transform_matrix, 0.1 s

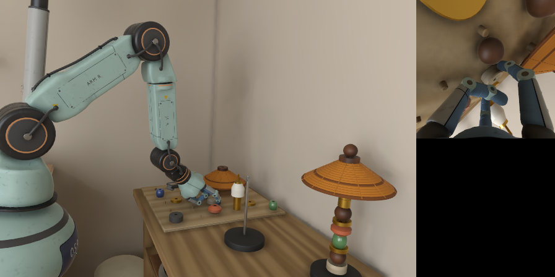R 472 237 837, 63 30 -71, 64 30 70, 47, tips 0 28 102, 29 16 150, -29 16 150. Base. Camera 256 -797 1265, 19 96 -19, 98 -19 3
matrix: -0.430 0.644 0.632 0.472 0.903 0.305 0.303 0.237 0.003 0.701 -0.713 0.837; gripper: 0.047; thumb: 0.000 0.028 0.102; index: 0.029 0.016 0.150; middle: -0.029 0.016 0.150
base: 0.000 0.000 0.000

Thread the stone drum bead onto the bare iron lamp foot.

gripper: 0.030; index: 0.023 0.014 0.152; middle: -0.023 0.014 0.152
